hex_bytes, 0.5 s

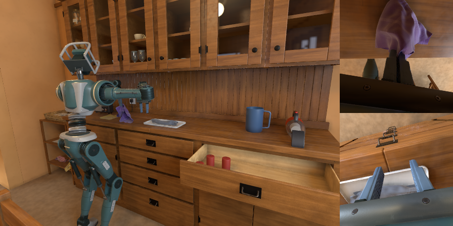R -215 275 1474, 0 100 0, -87 0 49, 48. L -472 259 1735, 12 99 -9, 77 -15 -61, 3. Base. Camera 599, -1 20 98, 100 3 0

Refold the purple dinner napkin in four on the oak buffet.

65FB4F8ED7FE7EE81390D8375CF9E787B7F6801F88800800800
